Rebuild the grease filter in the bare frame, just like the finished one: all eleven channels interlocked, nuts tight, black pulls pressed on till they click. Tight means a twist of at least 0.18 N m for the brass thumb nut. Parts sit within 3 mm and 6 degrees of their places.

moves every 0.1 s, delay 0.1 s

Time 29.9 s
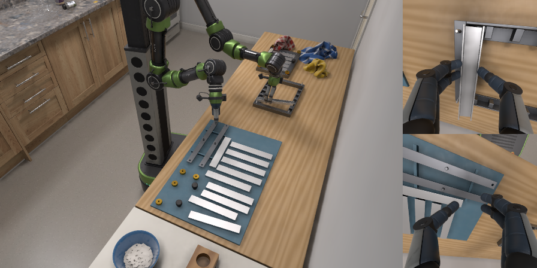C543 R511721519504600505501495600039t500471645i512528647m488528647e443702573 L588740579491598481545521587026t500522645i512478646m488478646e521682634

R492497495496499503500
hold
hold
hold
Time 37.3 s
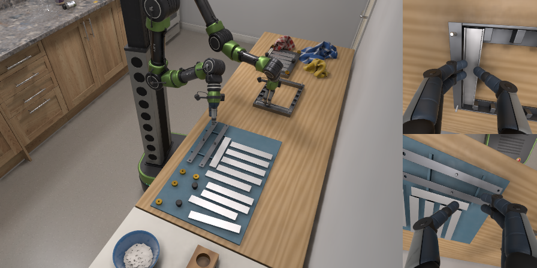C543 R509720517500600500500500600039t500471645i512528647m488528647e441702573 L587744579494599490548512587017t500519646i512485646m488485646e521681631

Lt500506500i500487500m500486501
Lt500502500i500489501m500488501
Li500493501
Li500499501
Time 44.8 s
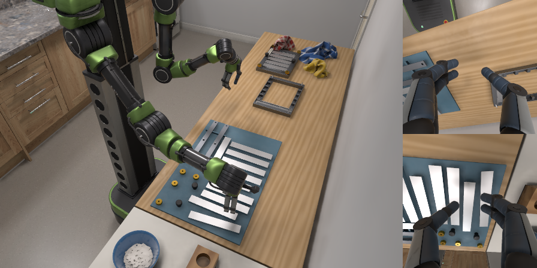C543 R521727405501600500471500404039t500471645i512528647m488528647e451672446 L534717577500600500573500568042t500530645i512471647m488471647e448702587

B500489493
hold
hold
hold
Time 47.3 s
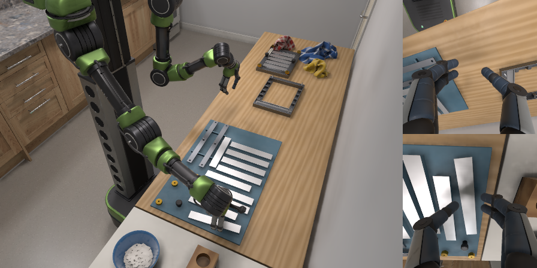C543 R512740397500600500467500405039t500471645i512528647m488528647e444672440 L531717570500600500575500566042t500530645i512471647m488471647e446702582

R497514501
R498513500
R498510500
R498506499
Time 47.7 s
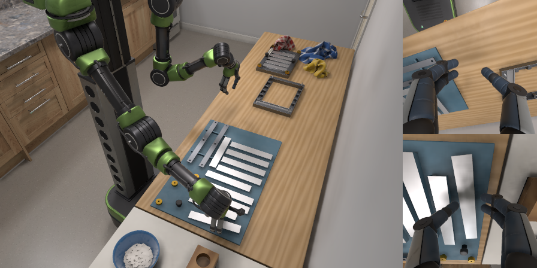C543 R512744397500600500467500405039t500471645i512528647m488528647e444671439 L531717570500600500575500566042t500530645i512471647m488471647e446702582

R498503497
R498500497
R498500497500501501500
R499500500t500500501
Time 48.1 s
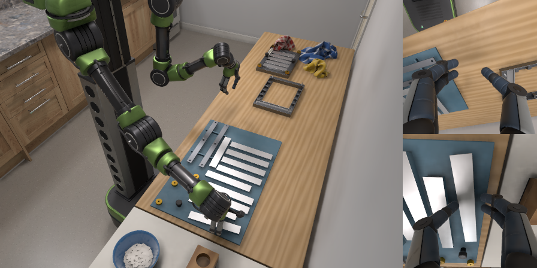C543 R512746396500600500467500405039t500471645i512528647m488528647e445670438 L531717570500600500575500566042t500530645i512471647m488471647e446702582

R500501502
R500503504500500500500
R500504504t500501500
R499504504
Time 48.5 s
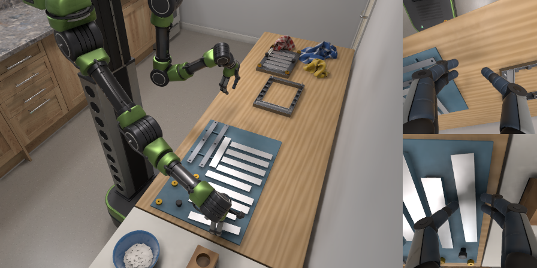C543 R512746396499600500467500406040t500471646i512528647m488528647e445669438 L531717570500600500575500566042t500530645i512471647m488471647e446702582

R499503502
hold
R499501501t500505500i500496500m500496500
Ri500495500m500495500
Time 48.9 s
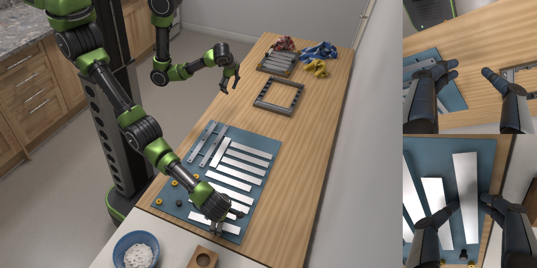C543 R512747397500600500467500406039t500472646i512528647m488528647e445669438 L531717570500600500575500566042t500530645i512471647m488471647e446702582

Rt500506500i500495500m500495500
Rt500506500i500495500m500495500
Rt500506500i500495500m500495500
Rt500502500i500499500m500499500
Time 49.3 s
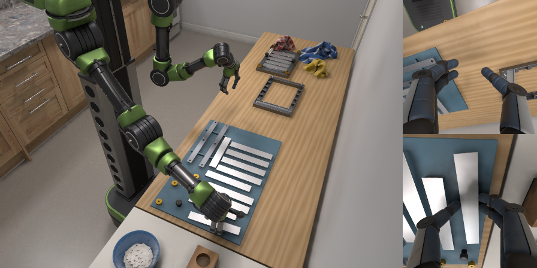C543 R512747397500600500467500406030t500476646i512523647m488523647e446669438 L531717570500600500575500566042t500530645i512471647m488471647e446702582

Rt500507497i500495498m500495498
Rt500513495i500491497m500491497
Rt500518493i500487496m500488496
Rt500516494m500488496
hold
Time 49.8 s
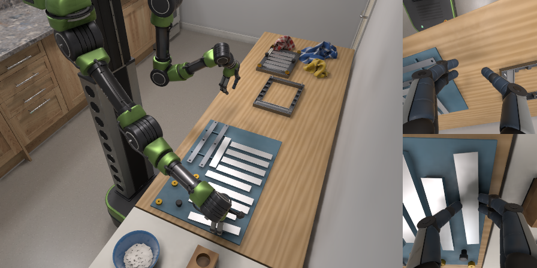C543 R512747397500600500467500406027t500478645i512522646m488521646e446669438 L531717570500600500575500566042t500530645i512471647m488471647e446702582

hold
R499498501 L500499496498501501500
R499495501 L502499491494502503500
R499488501 L505499480488504506500
R500479503501500499500 L508500471482506509500
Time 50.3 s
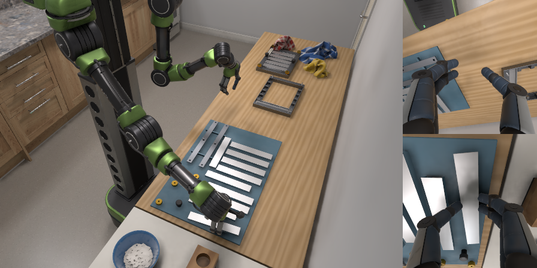C543 R512747397499600500467500406027t500478645i512522646m488522646e445670438 L532717568498600497576504565042t500530645i512471647m488471647e447702581

R503470510503499496500 L512500459476509513500
R507463520506499491500 L515500451471511516500
R513461535510498485500 L516500445467512518500
R518464548515497479500 L517500442466513518500
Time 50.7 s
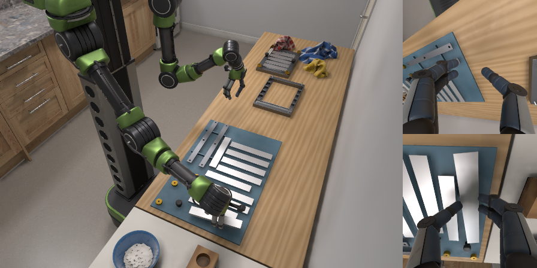C543 R513738400505600503467505406026t500478645i512522646m488522646e443673441 L535717555483595473579529554042t500530645i512471647m488471647e456703578

R523470560519496474500 L517500441465513518500
R526475567521496471500 L517500440465513518500
R528478571523496469500 L517500439464512519500
R529480572523496468500 L517500439464512519500
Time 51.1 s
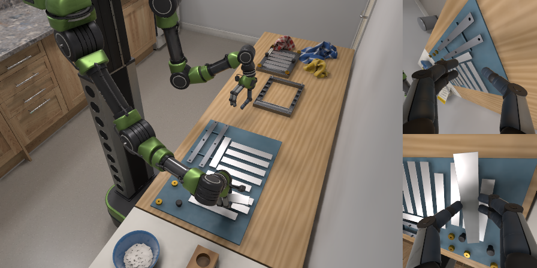C543 R521729418530593522476530408026t500478645i512522646m488522646e437682447 L540717535460574446576560526042t500530645i512471647m488471647e470702576

R530479572524496468500 L517501439464512519500
R530478572524496468500 L517502438464512518500
R530477572524496468500 L516502438465512518500
R530477571523496468500 L516502438465511518500
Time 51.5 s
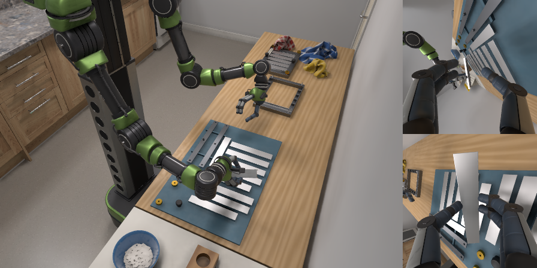C543 R532722441556570544494557418026t500478645i512522646m488522646e432688456 L545717516439540432563577490042t500530645i512471647m488471647e483699573

R530476571523496468500 L514502442468510517500
R530477570523496468500 L512502449472508515500
R528478565522497470500 L509502461479506511500
R525481558519497474500 L506501473485504508500
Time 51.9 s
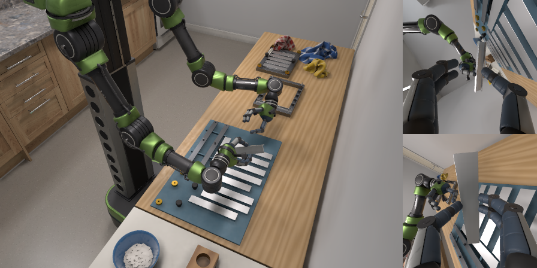C543 R542714463572535560520572434026t500478645i512522647m488522646e433690463 L549717499427505432545578457042t500530645i512471647m488471647e497693568

R519485545515498480500 L502500484
R513489532510499485500
R506493519506499491500 L499499497
hold
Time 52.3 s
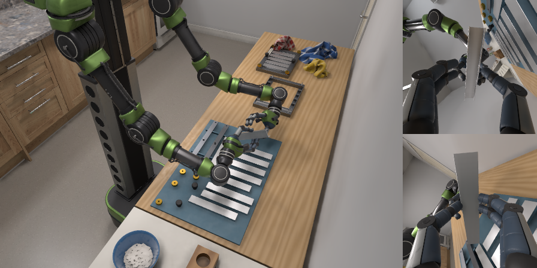C543 R548709477575509565538576446026t500478645i512522647m488522646e438689466 L551717493425494434540576448042t500530645i512471647m488471647e504689564

hold
Rt500514496i500486496m500487496
hold
hold
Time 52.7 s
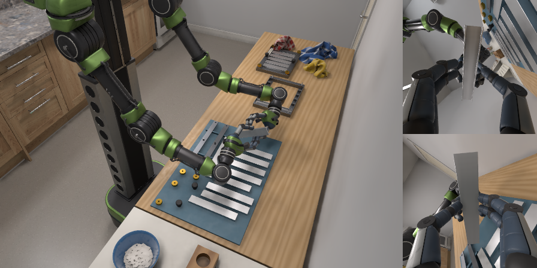C543 R549709479575506566540575448027t500478645i512522647m488522646e440688467 L551717493425494434540576448042t500530645i512471647m488471647e504689564

hold
hold
L498499499
hold
R498499500
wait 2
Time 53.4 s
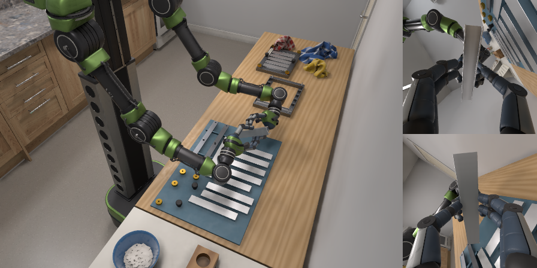C543 R549709479575506566540575448027t500478645i512522647m488522646e440688467 L551717493425494434540576448042t500530645i512471647m488471647e504689564

L495499498500501500500
L493499495499501501500
L489499492499502501500
L487499489499502502500
L488499490
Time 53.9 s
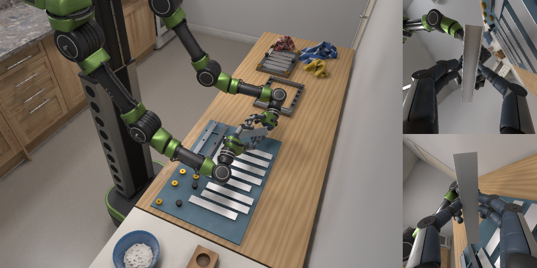C543 R549709479575506566540575448027t500478645i512522647m488522646e440688467 L549717491424493435538575447042t500530645i512471647m488471647e504689563

L490499493
hold
R498499501
hold
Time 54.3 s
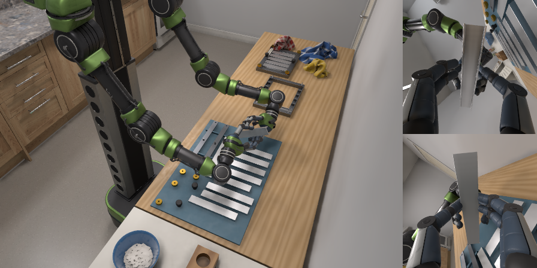C543 R549709479575506566540575448027t500478645i512522647m488522646e440688467 L546717489424492436537576446042t500530645i512471647m488471647e502690562

Lt500496500i500505500m500504500
Lt500495500m500505500
Lt500495500i500505500m500505500
Lt500495500i500505500m500505500
Lt500495500i500505500m500505500
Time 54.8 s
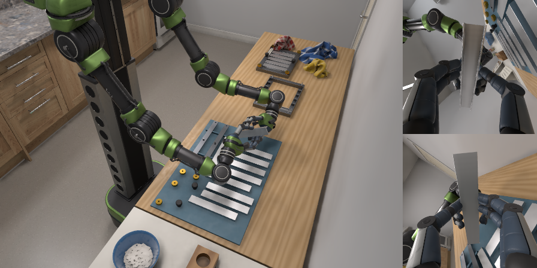C543 R549709479575506566540575448027t500478645i512522647m488522646e440688467 L546717489424492436537576446033t500526645i512476647m488475647e502690562

Lt500495500i500505500m500505500
Lt500497499i500503499m500502499
Lt500491497i500507498m500507498
Lt500485494i500512496m500511496
Lt500484494i500513496m500512496
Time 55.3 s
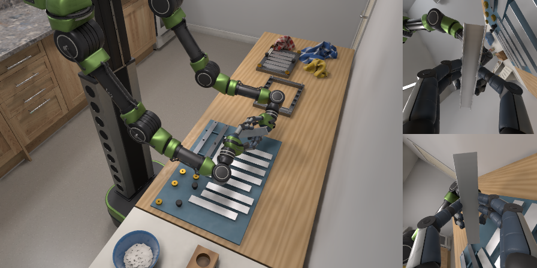C543 R549709479575506566540575448027t500478645i512522647m488522646e440688467 L546717489424492436537576446028t500523646i512478647m488478647e502690562

Lt500484494i500514495m500513496
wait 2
Rt500507498i500493498m500493498
Rt500501500i500499500m500499500
Rt500499500i500502500m500502500
Rt500497500i500503500m500503500
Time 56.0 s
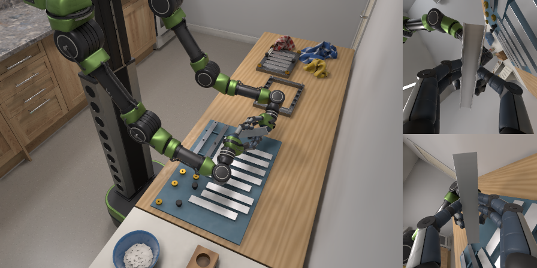C543 R549709479575506566540575448029t500477645i512523647m488522647e440688467 L546717489424492436537576446026t500522645i512479647m488478646e502690562

Rt500496500i500504500m500504500
hold
hold
Rt500498500
Rm500501500
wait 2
R497499499 L500499501
R495499496500500501500 L502499504
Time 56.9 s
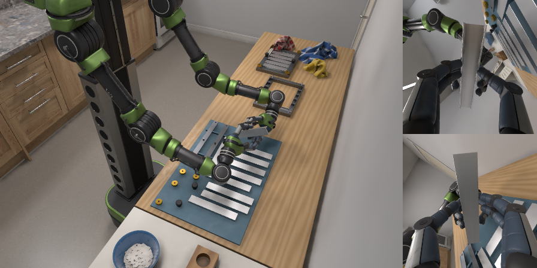C543 R549709479575506566540575448038t500472645i512527647m488527647e440688467 L546717489424492436537576446026t500522645i512479647m488478646e502690562

R490501489498501504500 L507500512503498499500
R485503481496502507500 L512502522507496498500
R478507470491503514500 L518504536513493496500
R473510461487504520500 L523506549518490495500
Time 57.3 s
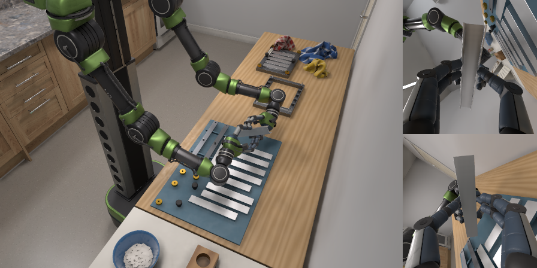C543 R547709476575510565537576446038t500471645i512527647m488527647e437689467 L548717492425494435538577449026t500522645i512479647m488478646e502690564

R469514453484505526500 L526507559524488493500
R467517447481506530500 L528508565527486493500
R467519444480507532500 L529508568529485492500
R467520442479507533500 L529509570530484492500
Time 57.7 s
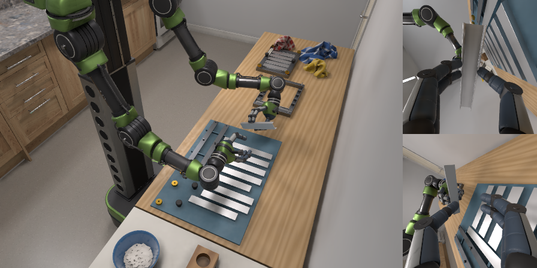C543 R538714463572537559516573434038t500471645i512527647m488527647e429693465 L556720508433514427548583472026t500522645i512479647m488478646e500692570

R467520442479507534500 L529509570531484492500
R467520442479507534500 L529509570531484492500
R467520442478507534500 L529509570531484492500
R468519442478507534500 L529508570531485492500
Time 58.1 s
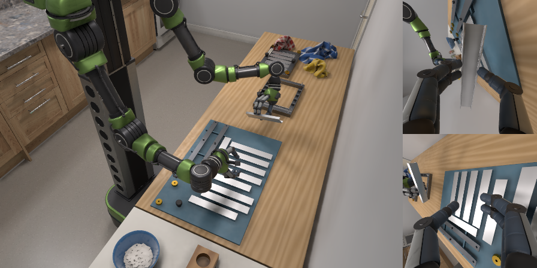C543 R528722445556572542488557419038t500471645i512527647m488527647e427693462 L566724529448543426557582508026t500522645i512479647m488478646e499693575

R468520443478507535500 L529507570531485492500
R469519443479507534500 L529505569531484492500
R471522448480506531500 L530504569531484492500
R475524455483505527500 L530504569532484491500
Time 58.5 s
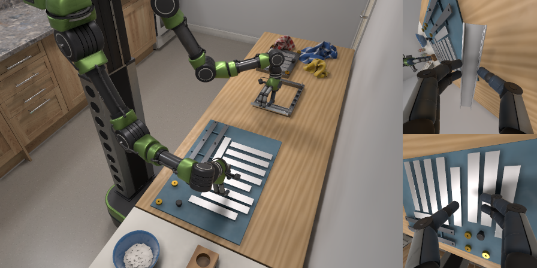C543 R518729427528594519465528411039t500471645i512527647m488527647e431689456 L576727551465569437559569542026t500522645i512479647m488478646e500693578

R481525467487504521500 L530506568532484491500
R486523477491503515500 L528509567531485492500
R491519487494501508500 L526515561528486493500
R495513494 L523519553525488493500
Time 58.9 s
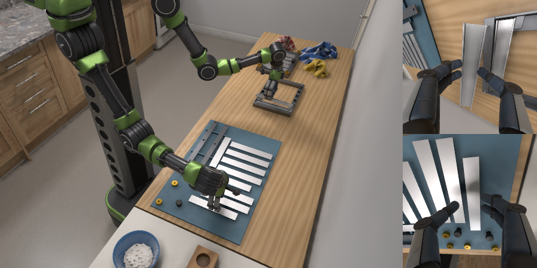C543 R511738413502600503456503410039t500471645i512527647m488527647e436685452 L587731575482590461552542574026t500522645i512479647m488478646e503691580

R497507498498500501500 L517522540519491495500
L511521527514494496500
R499501500 L506518515
L503513507
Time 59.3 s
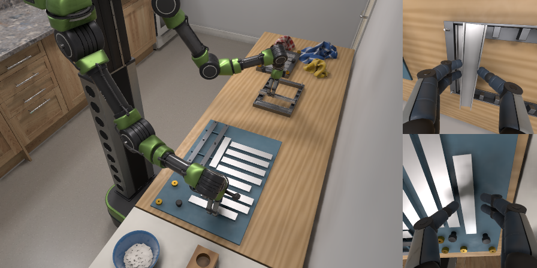C543 R510740412500600500456500410039t500471645i512527647m488527647e436685452 L592737588490597478546524586026t500522645i512479647m488478646e504690581

L500507503502499499500
L499503501
hold
hold
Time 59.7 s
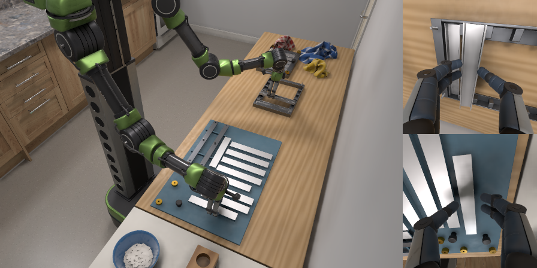C543 R510740412500600500456500410039t500471645i512527647m488527647e436685452 L593740590491598481545521587026t500522645i512479647m488478646e504690581

hold
R499502500
R499505500
R500509500
R500511500
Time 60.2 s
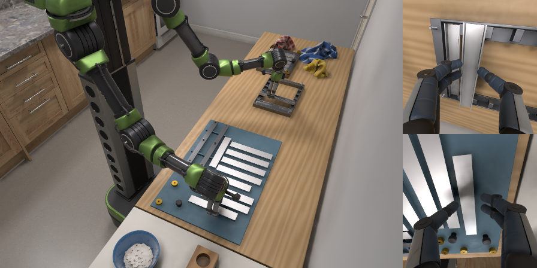C543 R510741412500600500456500410039t500471645i512527647m488527647e436685452 L593740590491598481545521587026t500522645i512479647m488478646e504691581

R500511500
R499508500
R498505498 Lt500485495m500514495
R496502496
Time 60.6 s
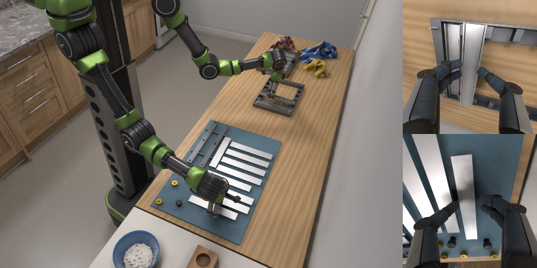C543 R510744412500600500456500410039t500471645i512527647m488527647e436684452 L593740590491598481545521587026t500522645i512479647m488478646e504691581

R495501493
R494500491
R494500491
R495499493
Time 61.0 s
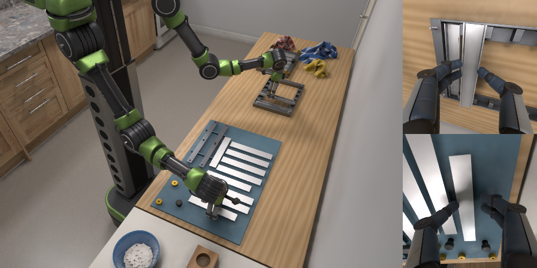C543 R510745411500600500456500410039t500471645i512527647m488527647e436684451 L593740590491598481545521587026t500522645i512479647m488479646e504691581

hold
R498499498
hold
hold
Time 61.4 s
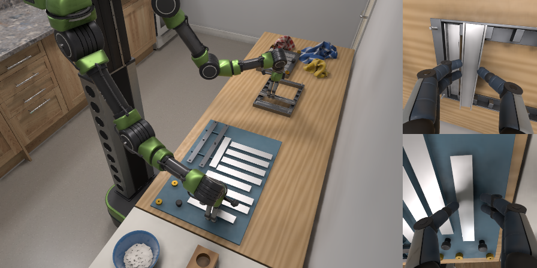C543 R509745409500600500456500410039t500471645i512527647m488527647e436684450 L593740590491598481545521587026t500522645i512479647m488479646e504691581

hold
R499500502500501500500 L499500499499500498500
R500500504500503500500 L500502499497500497500
R501502506500504500500 L500505499497500496500
R501504507500504500500 L499506500497500497500
R501506506
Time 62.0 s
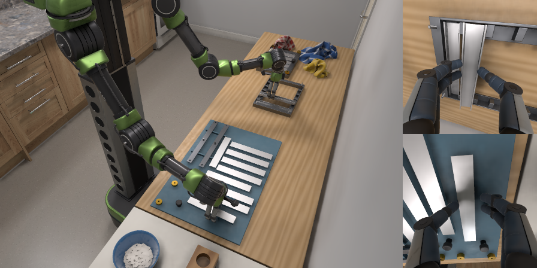C543 R509745410500600500454500411039t500471645i512527647m488527647e436684451 L593741589493598479546522586026t500522645i512479647m488479646e503691581

R500506503 L497502501
L497501501500500500500
L498502500501500501500
L499502500502500502500
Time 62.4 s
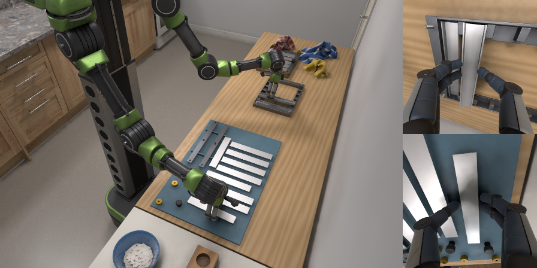C543 R509747411500600500452500412039t500471645i512527647m488527647e436685452 L593743589494597478546522586026t500522645i512479647m488479646e502692581

Ri500501500 L500502500502500503500
L500502500503500502500
L500501500504500500500
L498502499506500498500
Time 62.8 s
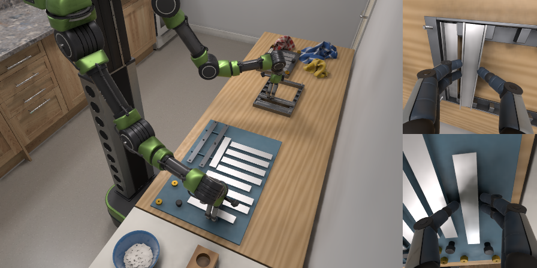C543 R509747411500600500452500412039t500471645i512527647m488527647e436685452 L593744590492598480545522586026t500522645i512479647m488479646e503691581

Ri500501500 L498503498507500496500
L498505499507500496500
L498506499
Ri500501500 L498506500
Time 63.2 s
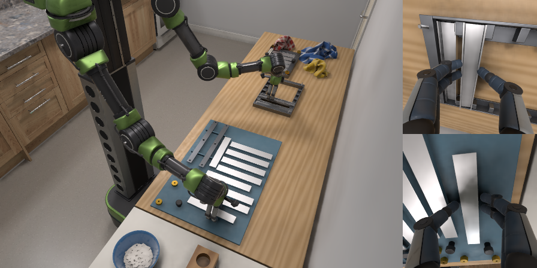C543 R509747411500600500452500412039t500471645i512527647m488527647e436685452 L593745589494599486546515588026t500522645i512479646m488479646e501692579

R499500501 L499505500
hold
Ri500501500
L499500501
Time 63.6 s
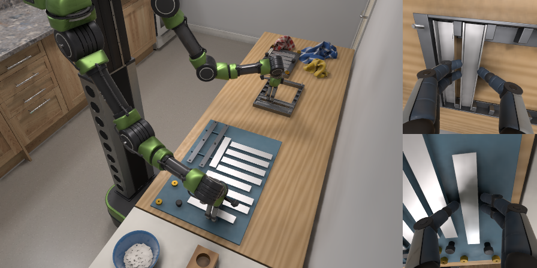C543 R509747411500600500452500412039t500471645i512528647m488527647e436685452 L593747589496599488546513588026t500522645i512479646m488478646e501692579

Rt500504500i500496500m500496500 Lt500489497i500511497m500510497
Rt500505500i500495500m500495500 Lt500496499i500504499m500504499
Rt500505500 Lt500501500i500499500m500499500
Rt500505500i500495500m500495500 Lt500502500i500498500m500498500
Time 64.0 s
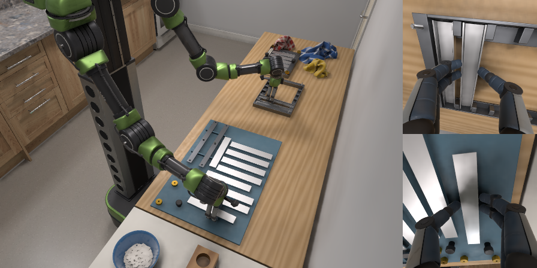C543 R509747411500600500452500412033t500475645i512525647m488524647e436685452 L593747589496599488546513588028t500523645i512478647m488478647e501692579

Rt500505500i500495500m500495500 L499499500t500503500i500497500m500497500
Rt500501500i500499500m500499500
Rt500506498i500496499m500496499
Rt500512495i500491497m500491497
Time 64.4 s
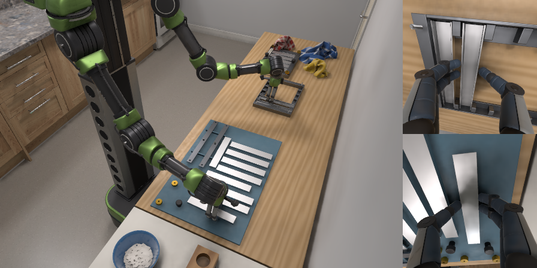C543 R510747411500600500452500412029t500476646i512523647m488523647e436685452 L593747590496599488546513588033t500525645i512475647m488475647e501692579

Rt500517494i500488496m500487496
Rt500515494i500488496
Rt500515495i500487496m500487496
hold
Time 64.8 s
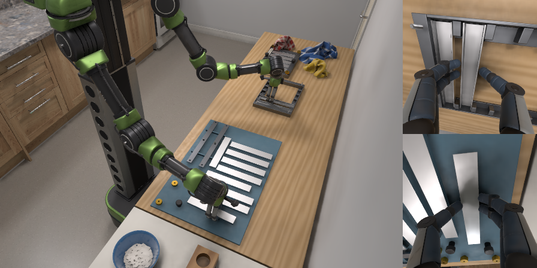C543 R509747411500600500452500412027t500479645i512522646m488522647e436685452 L593747589496599488546513588034t500526645i512475647m488474647e501692579

Rm500486496
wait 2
R498498500 L499498500
R499496500 L499495500
R499489500 L499490500
R500482501500500499500 L498484499t500503500i500496500m500497500
R502473507502500497500 L495476494497502502500t500504500
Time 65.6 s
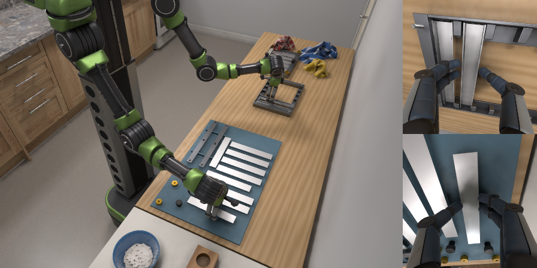C543 R509746411500600500452500412026t500479645i512522646m488522647e435685452 L593746589496599488546513588034t500526645i512475647m488474647e501692579

R505467514504500495500 L491470487493503504500i500497500
R511464526508501491500 L485467475486505508500
R516465538512501487500 L480467464479507512500m500499500
R521471550516501482500 L475470454473510515500
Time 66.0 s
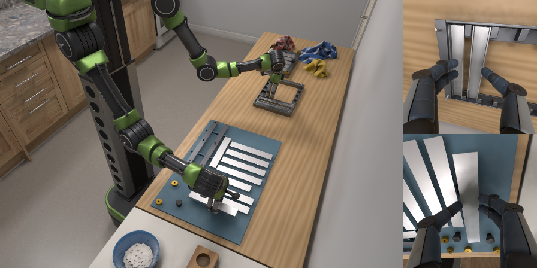C543 R511738414504600503452505412026t500479645i512522646m488522647e434686453 L591739586492598483547519586041t500529645i512471647m488472647e501692579

R525476558518501479500 L471475447469512517500
R528482563520501477500 L468481443467512519500
R529486566520501476500 L467487441465513520500
R529489566521501476500 L466493440465513520500
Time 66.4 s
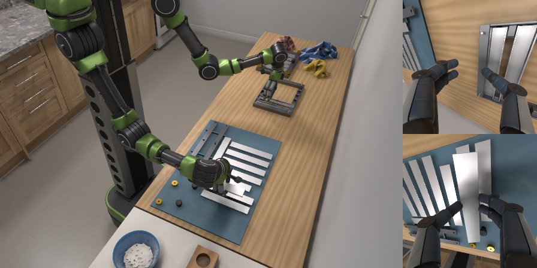C543 R519730431524595520455529416026t500479645i512522646m488522647e430690459 L583731570473586457550550570041t500530645i512471647m488471647e504691579

R529489567521501476500 L466496439464512520500
R530488567521502476500 L466497439465512520500
R530486567521502476500 L466496438465512520500
R530485566521502476500 L466495438465512520500
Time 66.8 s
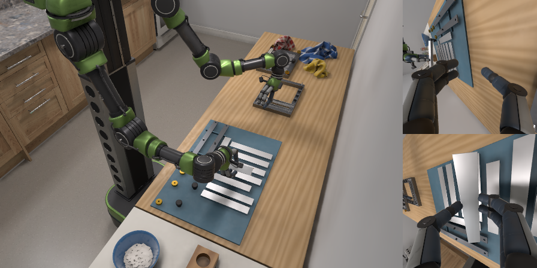C543 R531725455549577541467560427026t500479645i512522646m488522647e425695468 L571728548448554434542584535041t500530645i512471647m488471647e506689578

R529484566521501476500 L466493437464512520500
R530484566521501476500 L466492437465512520500
R529484565521502476500 L466490437465511519500
R527486560519502478500 L468490442468510518500
